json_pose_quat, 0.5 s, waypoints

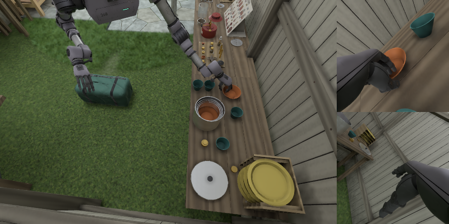R 284 -303 1094, 52 -19 -83, 84 26 47, 96, tips 15 -12 123, 26 105 124, 5 106 125, -16 106 122, -40 102 103. L 509 593 856, 6 6 -100, -70 -71 -9, 26, tips 15 -27 124, 22 -67 125, 5 -67 125, -11 -40 66, -27 -37 59. Base. Camera 1066 -109 1867, -47 19 -86, 41 91 -2
{"right": {"position": [0.284, -0.303, 1.094], "rotation": [0.275, 0.600, 0.746, 0.093], "gripper": 0.096, "thumb": [0.015, -0.012, 0.123], "index": [0.026, 0.105, 0.124], "middle": [0.005, 0.106, 0.125], "ring": [-0.016, 0.106, 0.122], "little": [-0.040, 0.102, 0.103]}, "left": {"position": [0.509, 0.593, 0.856], "rotation": [0.040, -0.925, 0.378, -0.017], "gripper": 0.026, "thumb": [0.015, -0.027, 0.124], "index": [0.022, -0.067, 0.125], "middle": [0.005, -0.067, 0.125], "ring": [-0.011, -0.040, 0.066], "little": [-0.027, -0.037, 0.059]}, "base": [0.000, 0.000, 0.000]}

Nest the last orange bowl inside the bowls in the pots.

{"left": {"gripper": 0.010, "thumb": [0.015, -0.035, 0.124], "index": [0.022, -0.058, 0.125], "middle": [0.005, -0.060, 0.125], "ring": [-0.012, -0.041, 0.065]}}
